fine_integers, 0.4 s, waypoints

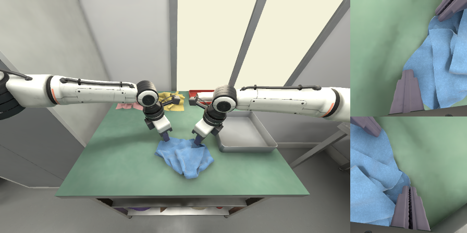R 461 -102 15, 14 14 -98, 72 -70 0, 2. L 478 40 15, 10 -17 -98, -87 -50 0, 0. Base. Head 0 43. Camera 152 0 454, 73 0 -68, 0 -100 0
46080,-10176,1529,-28138,-11921,-2800,243,47814,3992,1536,26267,-15143,2652,0,0,0,0,-1,7488

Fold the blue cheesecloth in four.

46201,-10182,1678,-28138,-11921,-2800,0,47806,4154,1532,26267,-15140,2643,0,0,2,3,-3,7488
